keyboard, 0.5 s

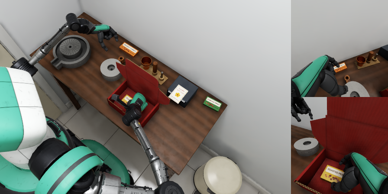R -69 998 464, -35 89 29, 62 -1 78, 40, tips 15 8 125, 15 84 126, 7 43 72, -10 40 65, -21 39 58. L -174 893 740, 35 89 -28, -62 -1 -78, 42, tips 15 -7 124, 15 -86 125, 6 -44 74, -10 -40 66, -21 -39 59. Base. Camera 1882, 0 90 44, 100 0 0

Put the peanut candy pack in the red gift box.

R> d25 r92 s32 i1 e4 j1 x1 thumb 0 2 -1 index 1 -4 0 little 1 0 -1 L> d48 f78 w56 k1 l1
